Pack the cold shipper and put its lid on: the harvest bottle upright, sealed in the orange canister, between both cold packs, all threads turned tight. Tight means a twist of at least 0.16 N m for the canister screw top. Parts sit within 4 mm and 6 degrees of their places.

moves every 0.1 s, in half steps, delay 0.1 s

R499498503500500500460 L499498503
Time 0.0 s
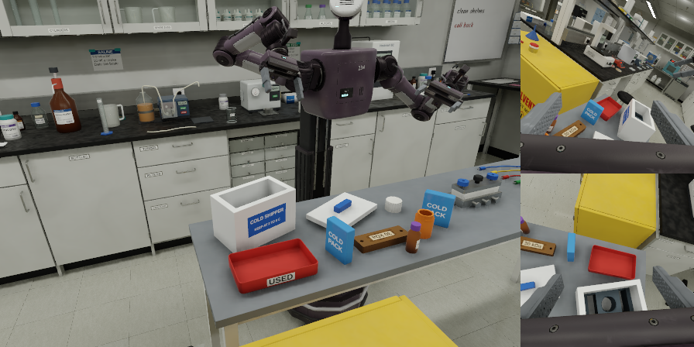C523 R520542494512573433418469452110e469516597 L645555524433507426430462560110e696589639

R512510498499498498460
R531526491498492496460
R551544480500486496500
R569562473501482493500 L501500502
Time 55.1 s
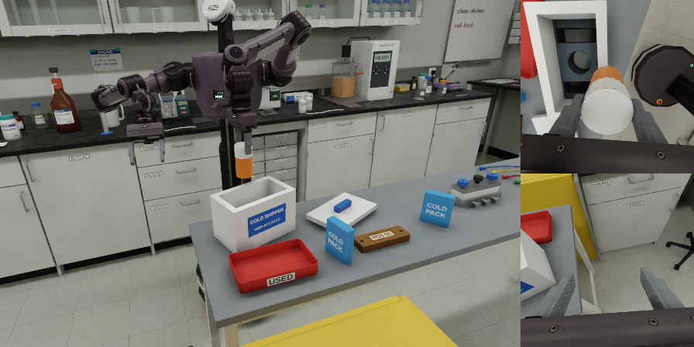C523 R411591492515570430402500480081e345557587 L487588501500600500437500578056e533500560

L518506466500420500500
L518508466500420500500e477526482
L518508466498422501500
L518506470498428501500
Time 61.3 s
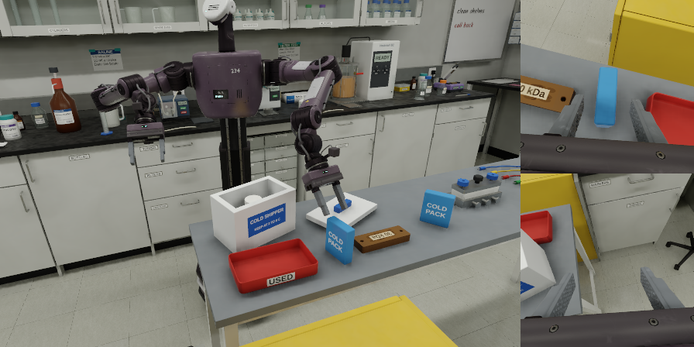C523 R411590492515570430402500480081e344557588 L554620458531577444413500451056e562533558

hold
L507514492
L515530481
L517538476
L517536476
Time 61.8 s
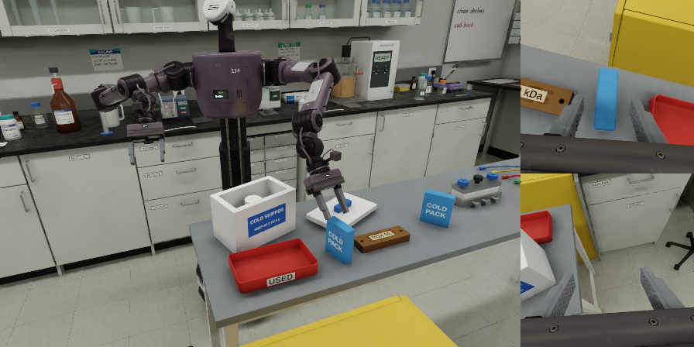C523 R411590492515570430402500480081e344557588 L556624454531577444413500451056e558538556

L512530480
L510520488
L505508497
hold
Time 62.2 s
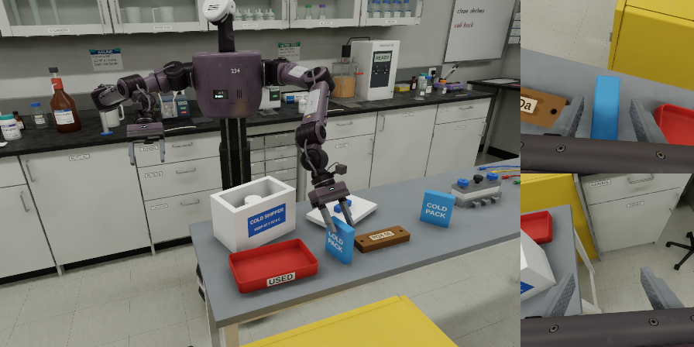C523 R411590492515570430402500480081e344556588 L558631450531577444413500451056e554542554

hold
L502498504500500500460
L501498502500500500460
L501498502500500500460
L502498504498500501460
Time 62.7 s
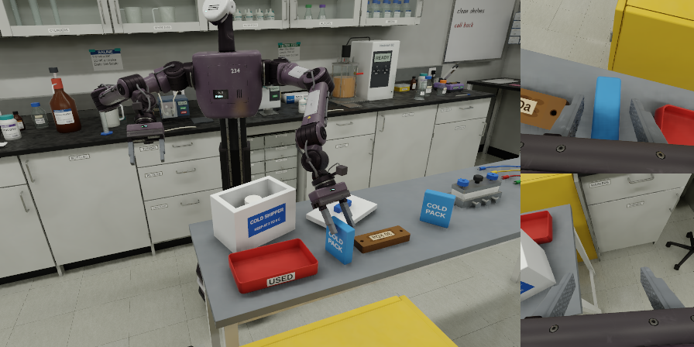C523 R411590492515570430402500480081e344557588 L558631450531577444413500451042e554542554

L502498504498500501465
hold
hold
hold
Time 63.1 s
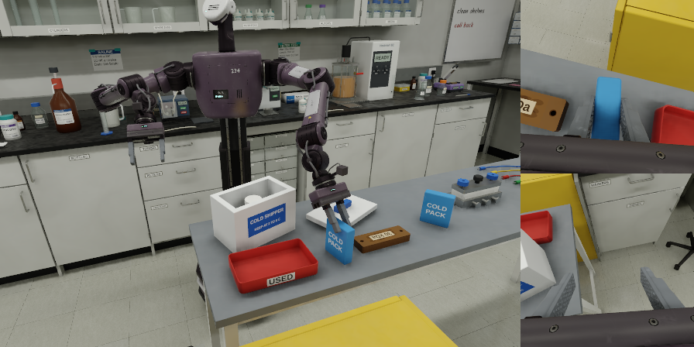C523 R411590492515570430402500480081e344557588 L559631450531577444413499451030e555542554

hold
L500498504
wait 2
L500474504
L497446504
L493414504
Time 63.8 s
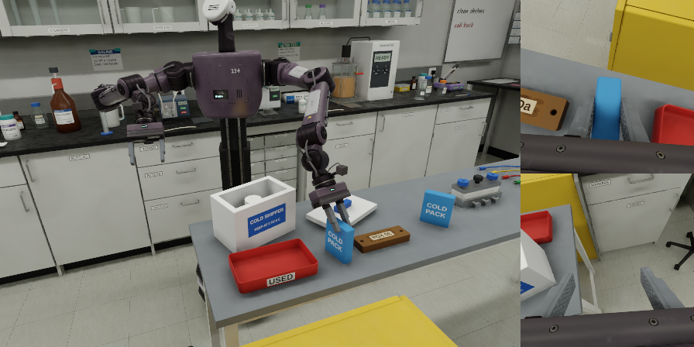C523 R411591492515570430402500480081e344557588 L558628450531577444413499451030e556539555

L485400510499498503500
L470396516498496505500
L456402520499496507500
L441412521499496507500e488454504
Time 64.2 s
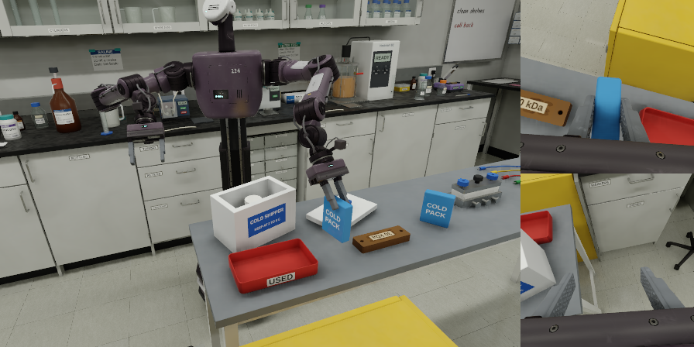C523 R411590492515570430402500480081e344556588 L553607452530577444413497450030e560528558

L430422525497496508500
L417436532497496506500
L412448534498494505500
L406460535498496505500
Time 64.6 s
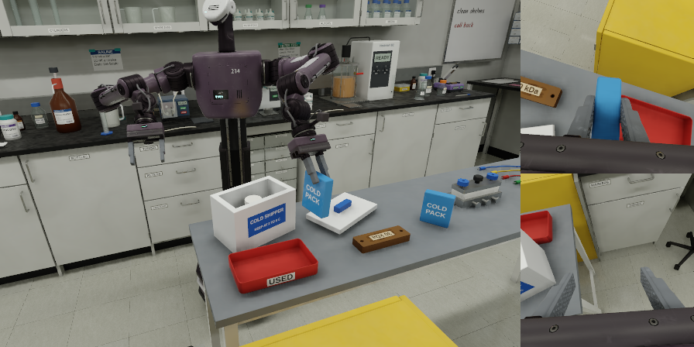C523 R411590492515570430402500480081e344557588 L537592458527578444415492447030e557520558

L404468536499496507500
L402474537499496507500
L400478538498496505500e446486483
L401484540498496505500e439476487
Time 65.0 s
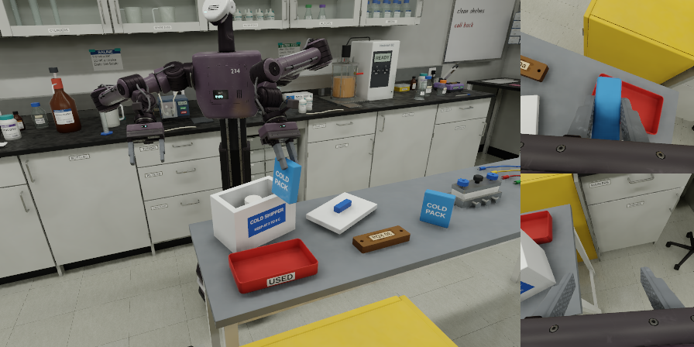C523 R411590492515570430402500480081e344557588 L516586465526579444418487445030e548517556

L401488540498496505500e428464492
L405492538499496507500e427470493
L410500535501496506500e433488492
L437514526500498504500
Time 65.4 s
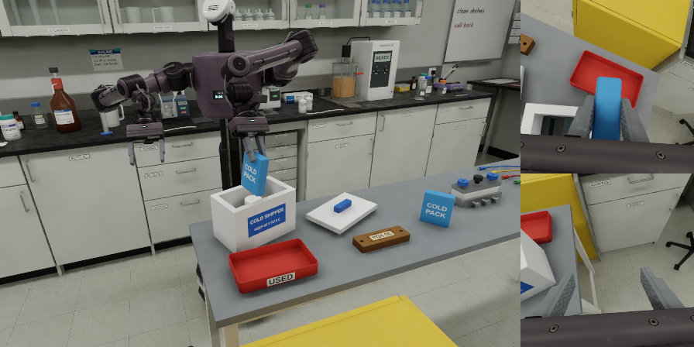C523 R411591492515570430402501480081e345557588 L494584474524579444420483442030e534511554

L464522517497498504500
L487514509
L498502505501500502500
hold
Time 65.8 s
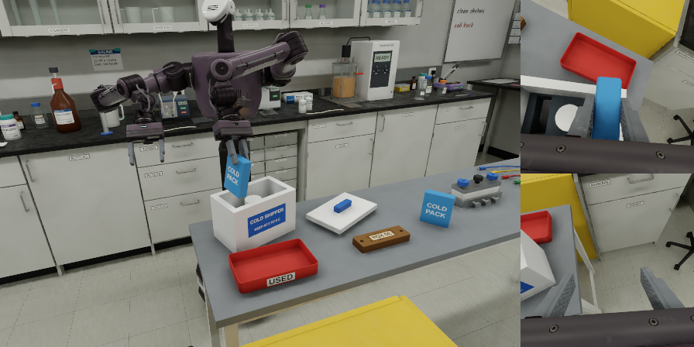C523 R411591492515570430402501480081e345557587 L486588476523579444421482441030e530512553

hold
hold
hold
L503536501
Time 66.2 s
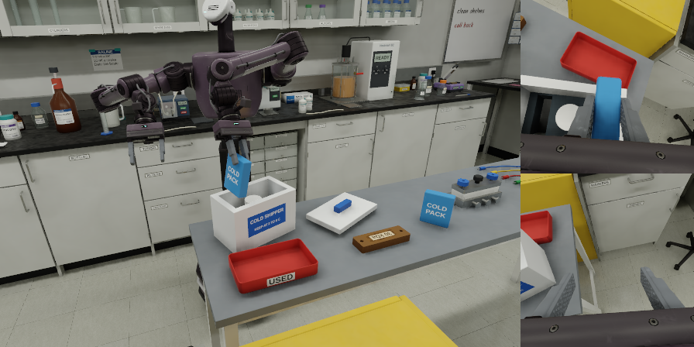C523 R411590492515570430402501480081e345557587 L486588476523580444421482441030e530512553

L502572499500498500500
L503580501
L501568502
L503546505
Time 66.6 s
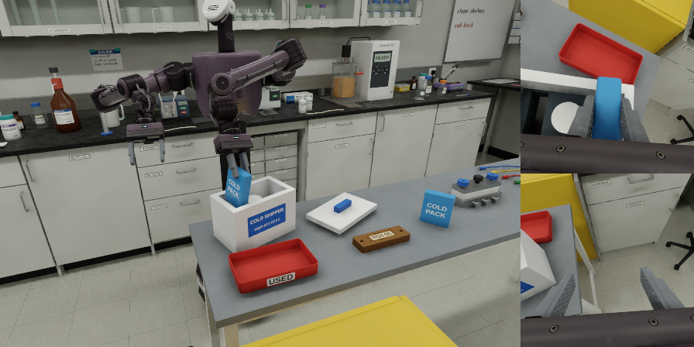C523 R411591492515570430402501480081e345557587 L486602476524580445421482441030e528521550

L503524505
L503512505
L505508504
L510506502
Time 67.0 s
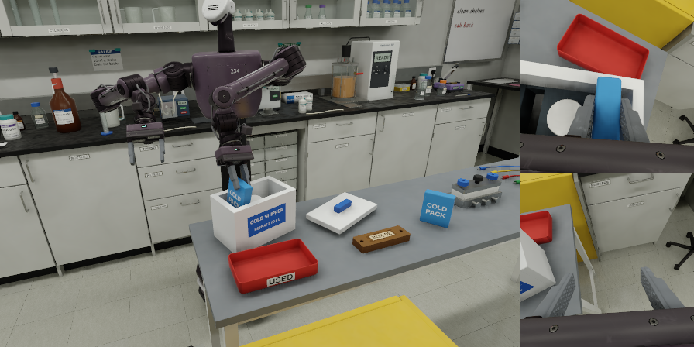C523 R411590492515570430402501480081e345557587 L486608476524580445422482441030e528523550

L513506500
L507508501499500498500
L496510502501500493500
L486520498504500482500
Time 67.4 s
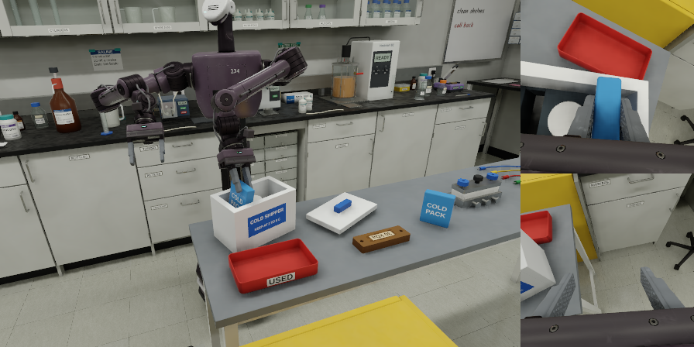C523 R411590492515570430402500480081e345557587 L487611475524580445421483441030e527525549

L478530498508500476500
L479542499505500479500
L487546500502500486500
L496542502501500493500
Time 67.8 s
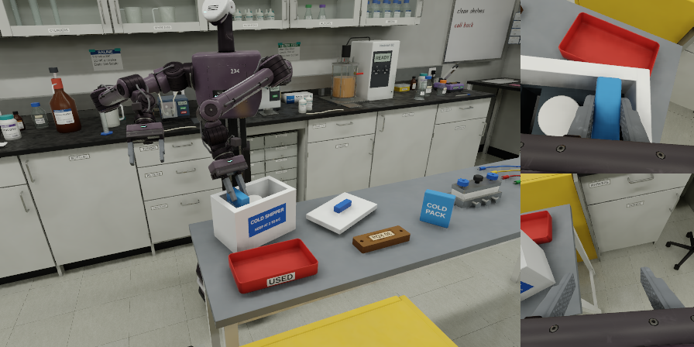C523 R410591492515570430402501480081e345557587 L483619474537577448420498440030e510534549

L502530504
L502518504
L502508504
L500502504
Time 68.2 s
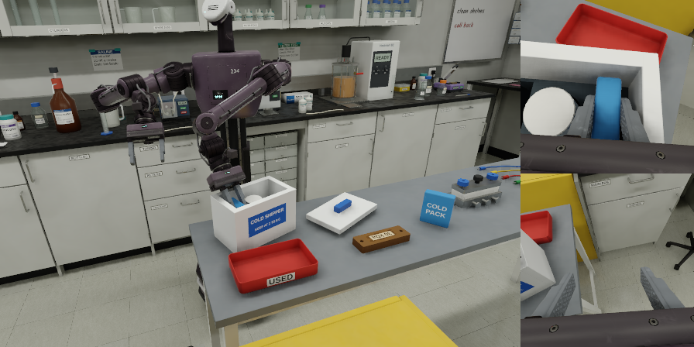C523 R411590492515570430402500480081e345557587 L483626474538577449420500440030e509538549

hold
hold
hold
L502500504500500500510
L502500504500500500506
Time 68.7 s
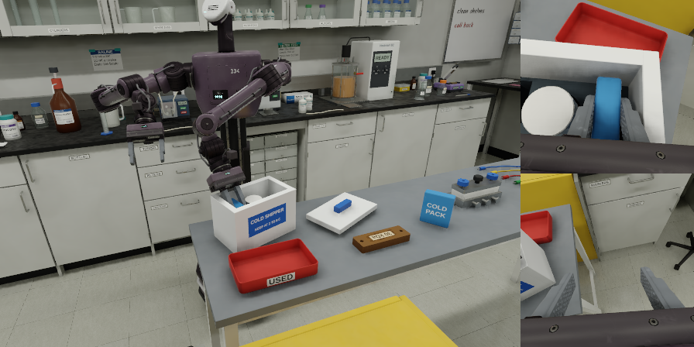C523 R411590492515570430402500480081e345557587 L483626474538577448420500440030e508538549

hold
hold
L504494503
L504472503e496484502
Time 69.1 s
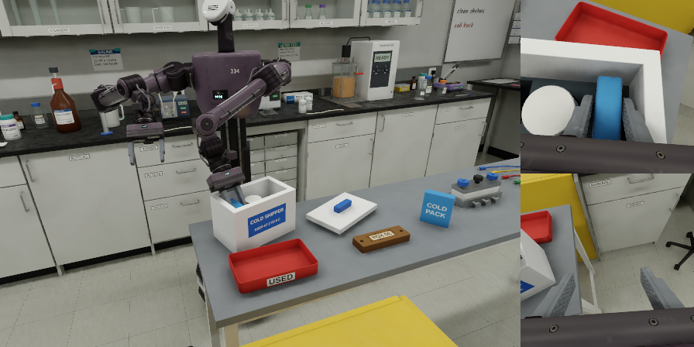C523 R411591492515570430402501480081e345557587 L483626474538577449420500440036e509538549

L504448503e502466504
L506434503
L516434505500500500520
L546452510
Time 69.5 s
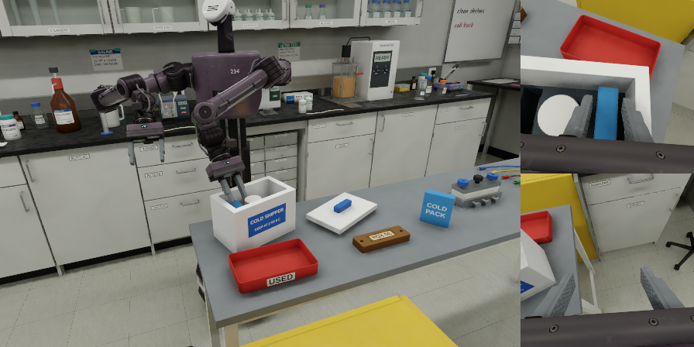C523 R411590492515570430402501480081e345557587 L484613475538577448420500440036e512529549

L580470515500498500500
L601484517501496502500
L611490519501496502500
L612494521500494500500e584478515
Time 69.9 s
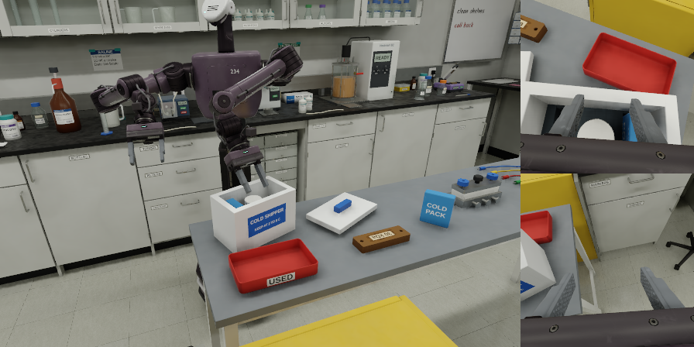C523 R411591492515570430402501480081e345557587 L501609477539577449421500439056e526523550

L610496522500494500500
L610498522499494498500
L612500521500494500500
L614500520500494500500
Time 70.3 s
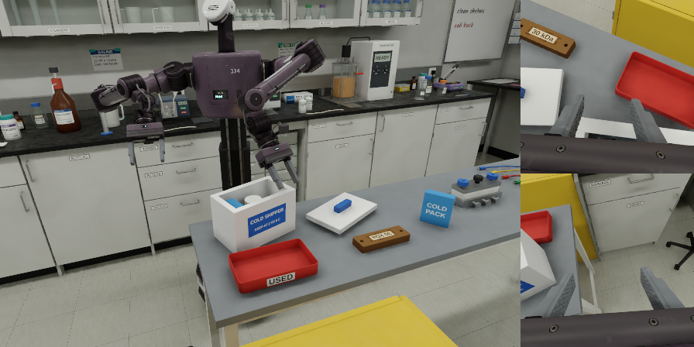C523 R411591492515570430402501480081e345557588 L525609481541577451424500436056e545519554

L614500520500494500500e570496536
L613502522500494500500e572508539
L610502522500494500500e577524544
L612504521500494500500e579534552
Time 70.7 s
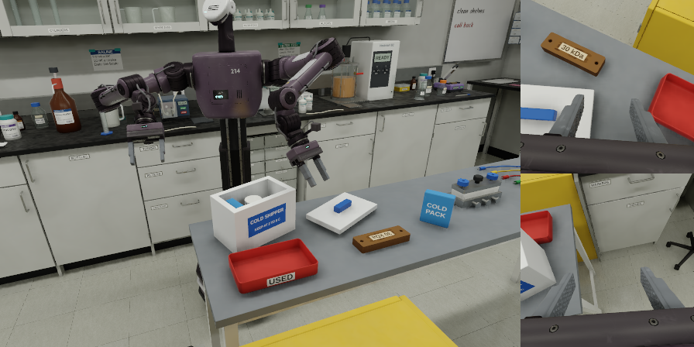C523 R411590492515570430402501480081e344557588 L553609485543577453427500432056e568520566

L612504521500494500500e574540556
L612504521500494500500e563534557
L612504521500494500500e551524555
L609504520e545522556
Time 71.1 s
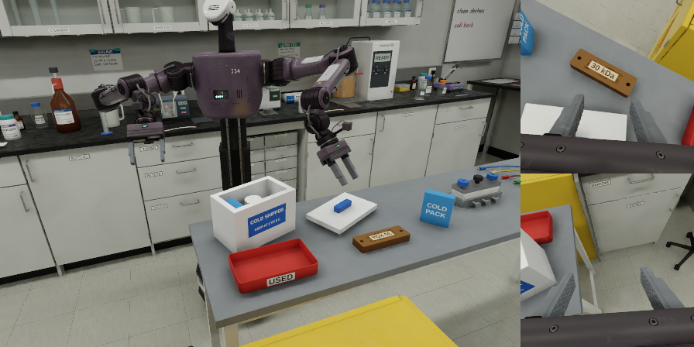C523 R411590492515570430402500480081e345557588 L578611489545577455430500429056e583527579

L609504520499494498500e538530552
L609506520499494498500e530524545
L611506519500494500500e522514538
L609506518500494500500e515508533
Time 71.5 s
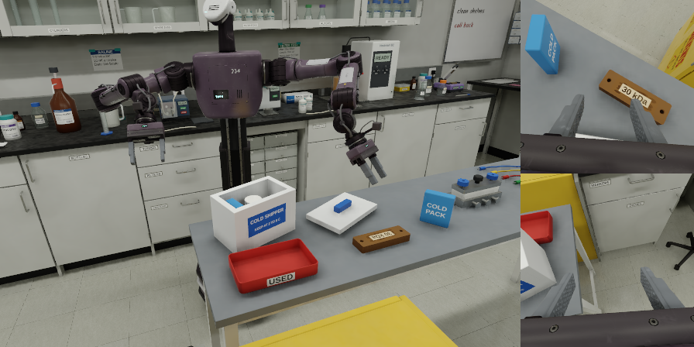C523 R411590492515570430402500480081e345557587 L603612493547577457433500426056e591532590

L607508519500494500500e514520527
L609508518498494501500
L609512520497494499500
L606514517499494498500
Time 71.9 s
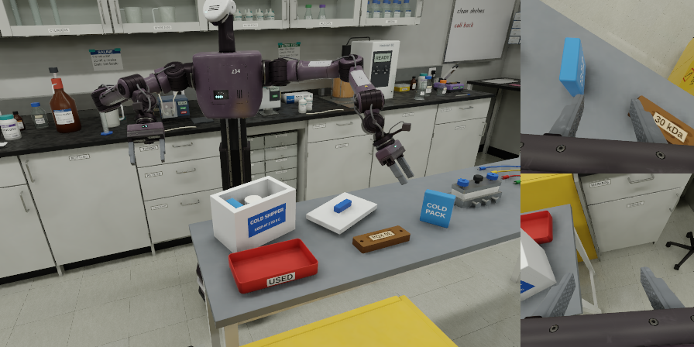C523 R411590492515570430402500480081e345557587 L627615496549577459437499423056e594536596

L598518515500494500500
L574520509500496500500
L549520504
L522510502499498498500
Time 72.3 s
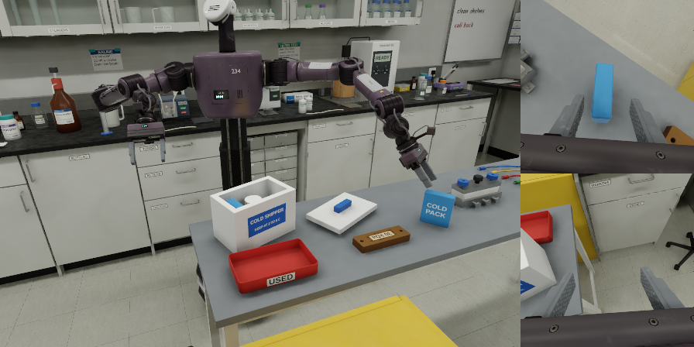C523 R411590492515570430402500480081e345557587 L645620498550577461439500421056e593538594

hold
hold
hold
hold
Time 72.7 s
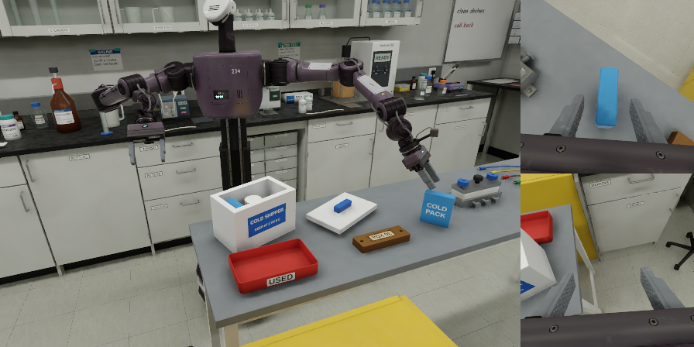C523 R411590492515570430402500480081e345557587 L646620498551577461440500420056e593538593

L498500501
L503508496
L512520489
L519530484
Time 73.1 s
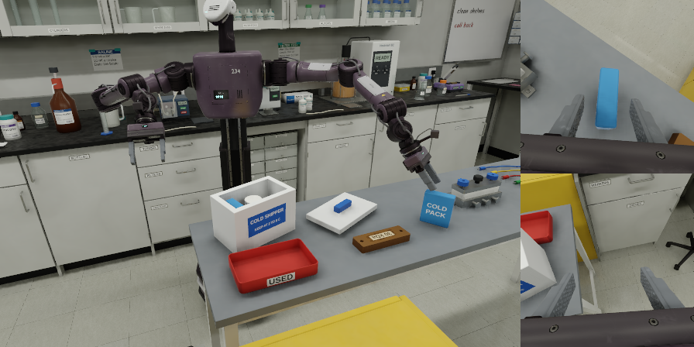C523 R411590492515570430402500480081e345557587 L647623497551577461440500420056e591540590

L522536482
L521532484
L515522490
L507512496
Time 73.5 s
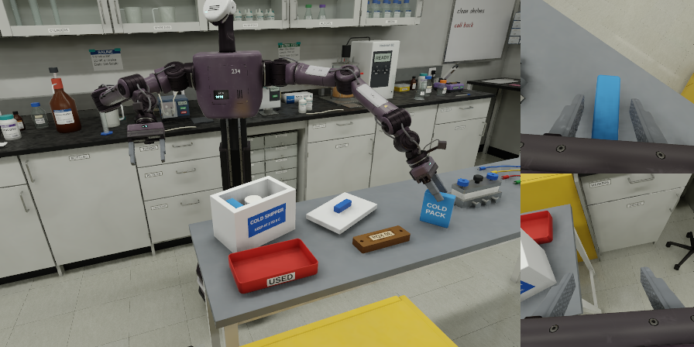C523 R411590492515570430402500480081e345557587 L652630492551577461440500420056e587545582

hold
hold
L499494503500500500460
L498496501500500500460
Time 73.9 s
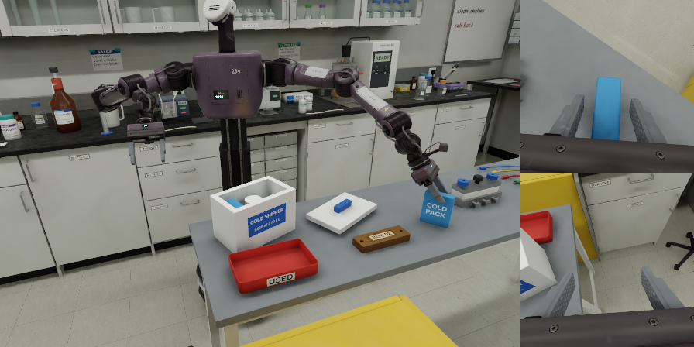C523 R411590492515570430402500480081e345557587 L653631492551577461440500420056e586546581

L496498502500500500460
L497498504500500500460
L497496504500500500464
hold
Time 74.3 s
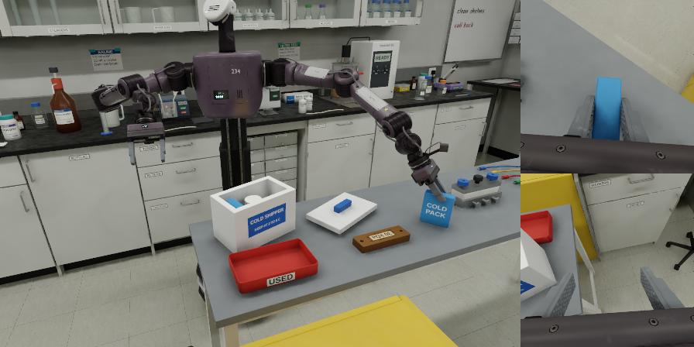C523 R411590492515570430402500480081e345557587 L653631492551577461440500420030e586546581

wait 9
L496494505
hold
hold
L490474503
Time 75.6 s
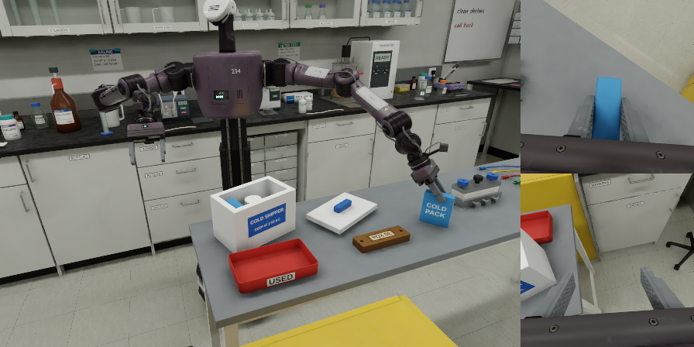C523 R411590492515570430402500480081e345557587 L652631492551577461440500420030e586546581

L479456504
L453448504498502501500
L424448506e519462528
L407448503498504501500
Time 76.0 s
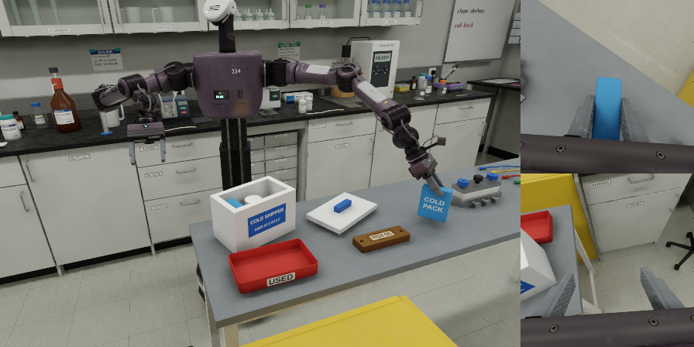C523 R412590492515570430402500480081e344557588 L646623493550577461439499421030e590539588

L400454502497506504500
L398460503497506504500
L395460502497506504500
L395462502497506504500
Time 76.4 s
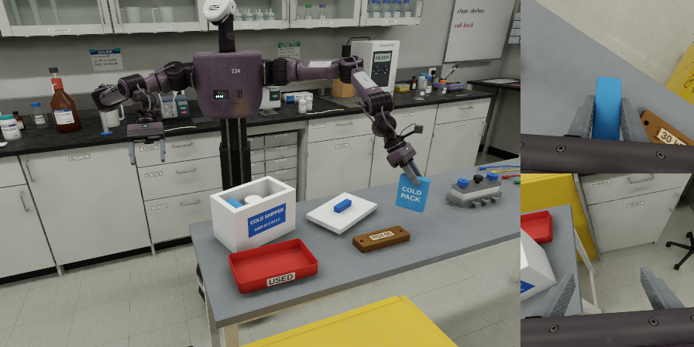C523 R411590492515570430402500480081e345557587 L624614493547577457436497423030e593535595

L394464501497506504500
L395464502497506504500e495486487
L394466503498506505500e491480482
L394466503498506505500
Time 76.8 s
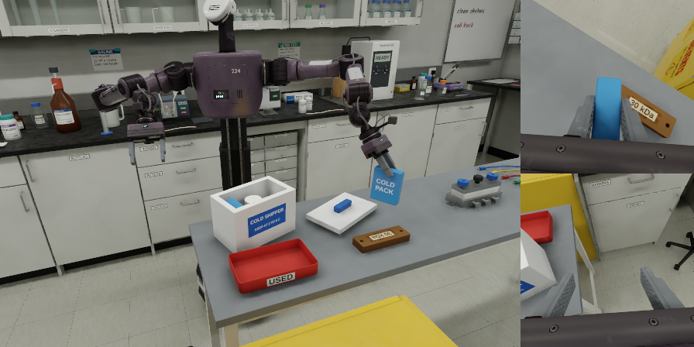C523 R411590492515570430402500480081e345557587 L602606493543578454433493426030e593532595

L394468503499506503500
L395466502499506503500
L394468501498506505500
L394468503498506505500
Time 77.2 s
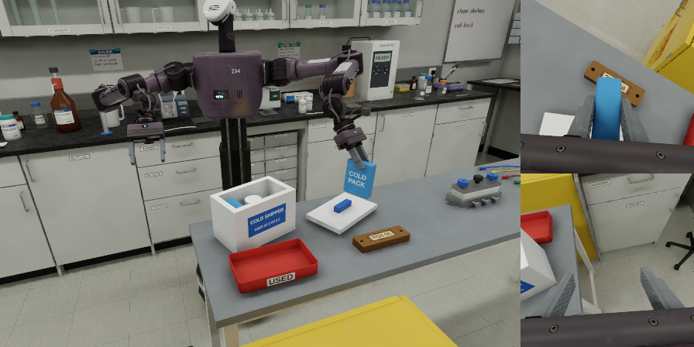C523 R411590492515570430402500480081e345557587 L582600494539578451430491429030e591530591

L395470505499506503500e469474453
L395470502497506504500e463468450
L395470502498506505500e454456450
L395472505500506504500e443440451
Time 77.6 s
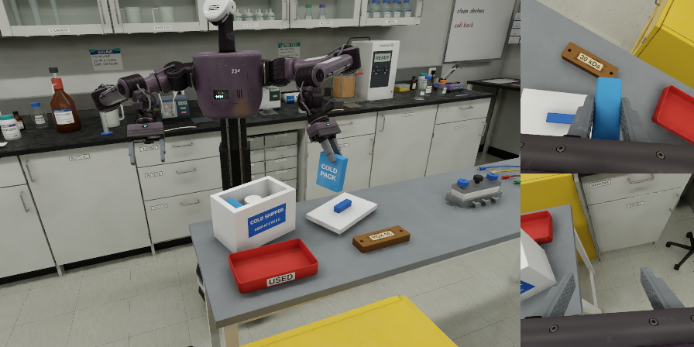C523 R411590492515570430402500480081e345557587 L559594494534579449427488433030e585525582

L396470504499506503500e436434454
L396472504497506504500e431438459
L396476504498506505500e431450462
L396482504498506505500e431464463
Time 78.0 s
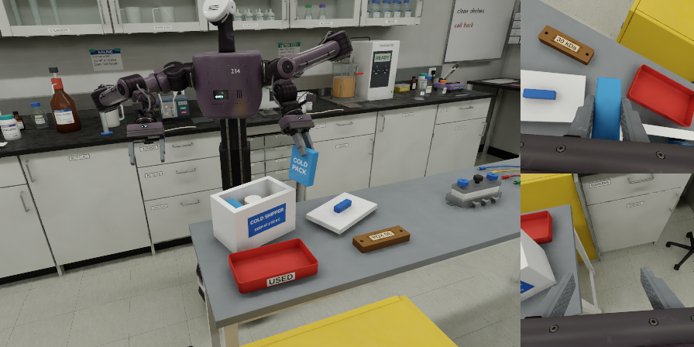C523 R411590492515570430402500480081e345557587 L532588495529579446424485437030e568508571

L403488503498506505500e430466469
L426500505500506504500e445478477
L454508503499506503500e466494482
L479508504
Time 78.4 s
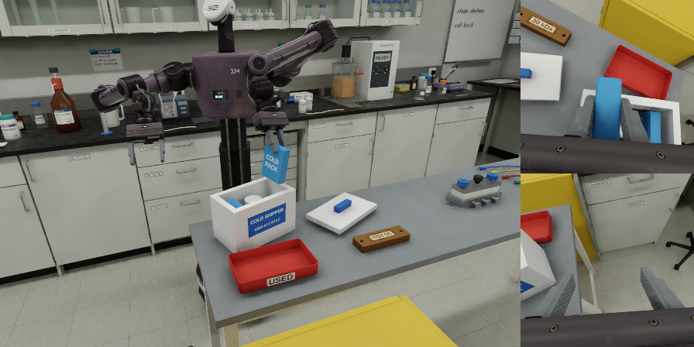C523 R411591492515570430402501480081e345557587 L513587495524580445422482440030e556503566

hold
L504496503501500502500
L502496504
hold
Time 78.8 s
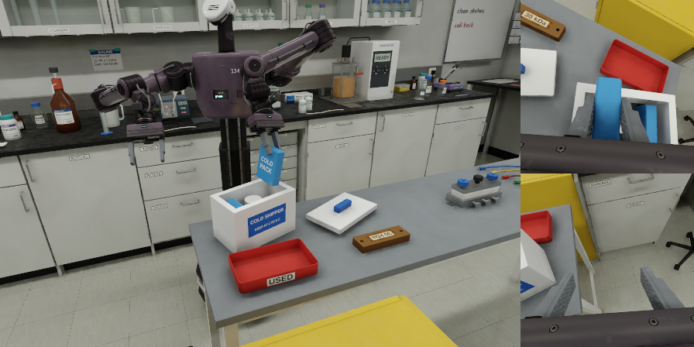C523 R411590492515570430402500480081e345557587 L512588495523580445421482441030e556504565

hold
hold
L505498502
L508500503
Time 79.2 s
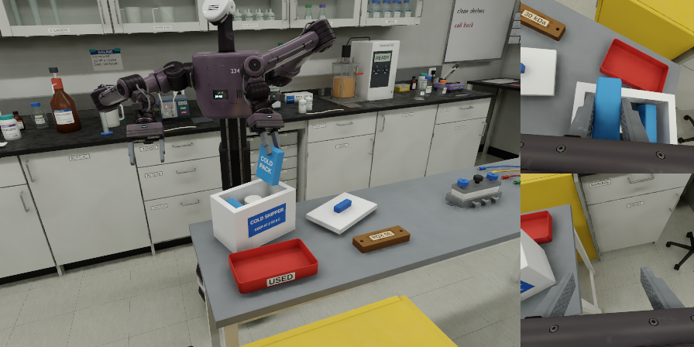C523 R411591492515570430402501480081e345557588 L512588495523580445421482441030e556504565

hold
hold
hold
L501534502
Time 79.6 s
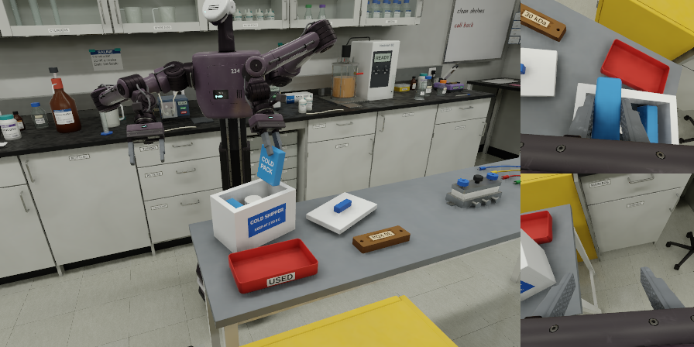C523 R411590492515570430402500480081e345557588 L512588495523580445421482441030e556504565

L501568502
L503578501
L503568501498500501500
L503548505
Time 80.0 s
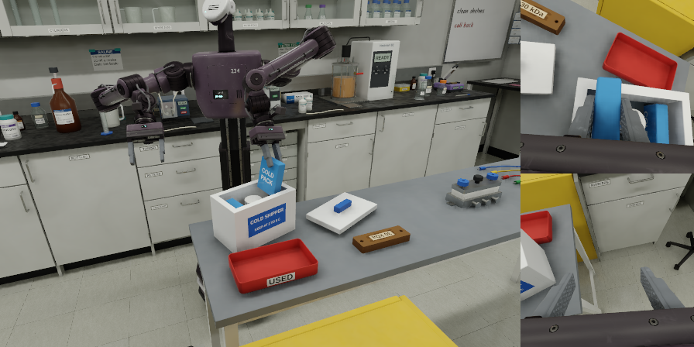C523 R411591492515570430402501480081e345557587 L512602494523580445422482441030e555512560

L499526507e488512490
L501512506
L502506504
L510506502
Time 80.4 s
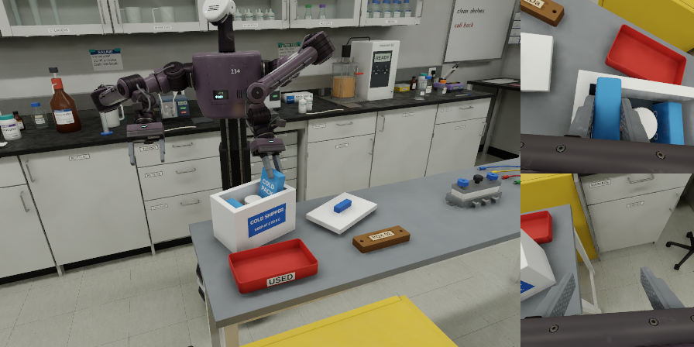C523 R411590492515570430402500480081e345557588 L512608495523580444421481441030e554513559

L513508500
L507508501501498497500
L496510502503500492500
L484520499504500482500
